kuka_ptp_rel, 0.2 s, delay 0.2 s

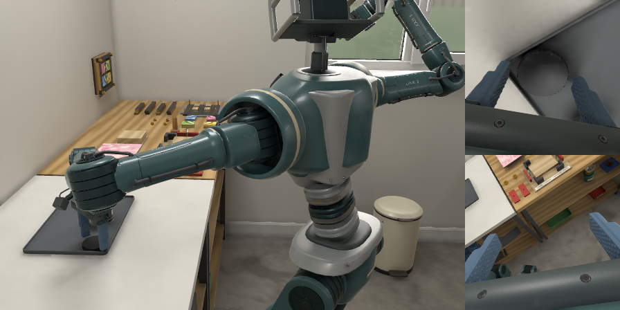R joints 87 133 -29 114 -43 93 -5, 182 -443 470, 72 19 -67, 20 -98 -6, 110. L joints 75 65 -90 100 -99 78 118, 441 347 27, -1 1 -100, 99 -14 -1, 77. Torso joints 428. Base. Camera -408 942 633, 54 -76 -36, -81 -59 1

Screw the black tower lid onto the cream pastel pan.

L: PTP_REL {A1 0.06, A2 -1.11, A3 0.21, A4 -1.66, A5 0.19, A6 0.15, A7 -0.59}
